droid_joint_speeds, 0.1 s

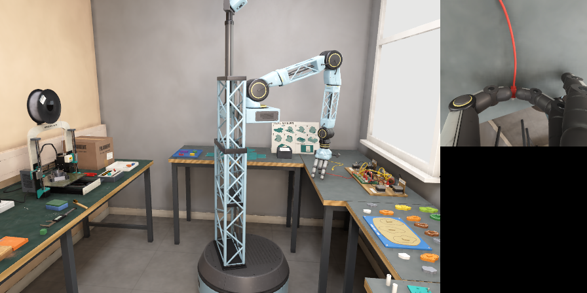R joints 2 64 4 118 63 -3 73, 553 22 20, -1 2 -100, -72 -70 -1, 4, tips 0 -15 157, 30 102 173, 0 13 159, -30 98 175. Torso joints 740. Base. Camera -506 -1774 635, 19 96 -21, 98 -19 0

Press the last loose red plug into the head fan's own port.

[0.19, -0.01, 0.12, 0.11, -0.11, -0.17, -0.06, 1.00, 0.000, 0.000, 0.000, 0.000, 0.000, 0.000, 0.000, 0.000, 0.000, 0.000, 0.000, 0.000, 0.000, 0.000, 0.000, 0.00]
